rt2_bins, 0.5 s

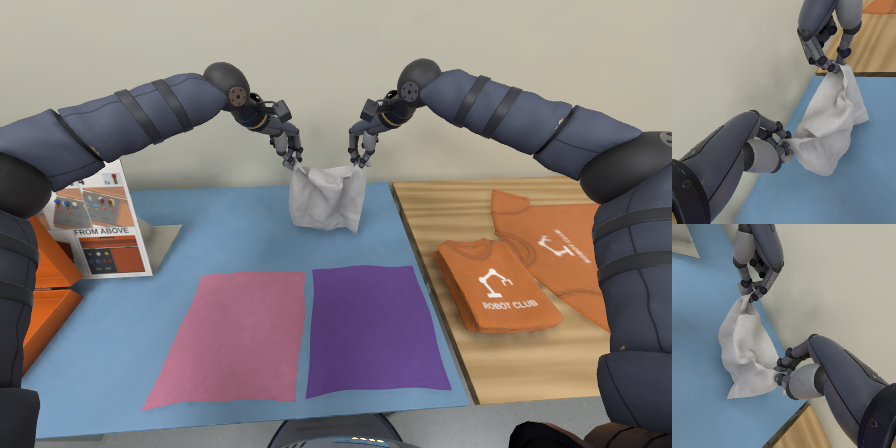R 642 -95 229, 0 0 -100, 80 60 0, 0, tips 17 45 122, 25 54 125, 7 55 124, -11 43 56, -22 42 51. L 653 89 226, 0 0 -100, -84 55 0, 0, tips 19 -55 118, 27 -61 126, 5 -41 118, -10 -43 56, -22 -41 51. Base. Head -3 46. Camera 131 -4 534, 70 -4 -72, -5 -100 0

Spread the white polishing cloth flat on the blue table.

0 115 140 174 128 128 145 255 128 128 128 128 128 128 128 128 128 128 128 128 128 128 128 106 143 175 128 128 117 254 128 128 128 128 128 128 128 128 128 128 128 128 128 128 128 128 128 128 128 128
